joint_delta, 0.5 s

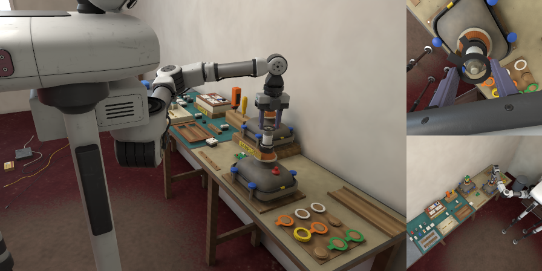R joints -62 101 81 93 78 98 79, 753 133 1052, 0 -1 -100, 93 -36 0, 49. Torso joints 662. Base. Camera 92 -627 1470, 41 80 -43, 89 -45 2

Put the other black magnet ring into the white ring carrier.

R502492511507510493499489 B500500500
